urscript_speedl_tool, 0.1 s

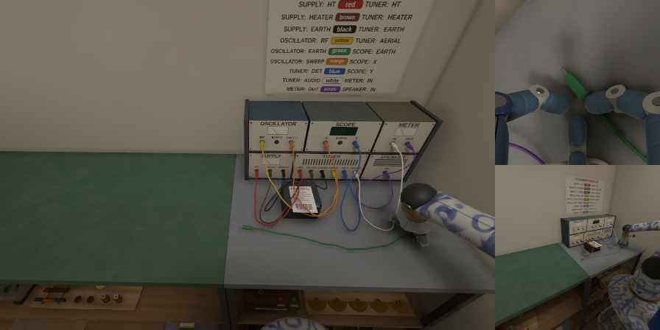R 531 603 426, 49 83 26, -73 56 -39, 18, tips 0 -17 133, 15 9 133, -15 8 133. Base. Head 1 39. Camera 621, 0 63 78, 100 0 0

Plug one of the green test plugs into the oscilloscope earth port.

speedl(in_tool([0.011, 0.021, 0.052, 0.00, -0.02, -0.03]), a=5)
rq_move(223)
set_thumb([0.000, 0.000, 0.000])
set_index([0.000, 0.000, 0.000])
set_middle([0.000, 0.000, 0.000])
set_base([0.000, 0.000, 0.00])
set_head([0.00, 0.00])
